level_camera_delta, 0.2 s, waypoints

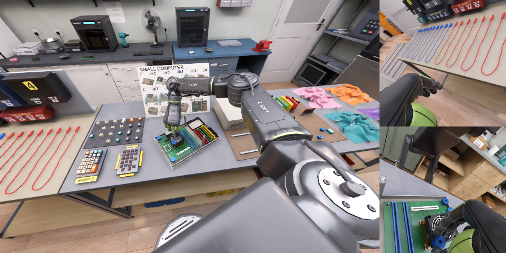R -61 492 414, 1 100 0, -13 0 -99, 14, tips 15 29 124, 24 58 125, 6 58 125, -10 40 65, -21 39 58. L -567 354 -11, 1 100 0, 89 -1 -46, 96, tips 15 12 123, 21 -106 124, 4 -106 125, -13 -107 122, -28 -104 102. Base. Head -28 48. Camera 573, 0 74 67, 100 0 0

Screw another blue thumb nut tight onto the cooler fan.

R501500500500509501486t502520493i498488496m499489494r500500497l501500497 L500499501500501500500 B500500500 E502500
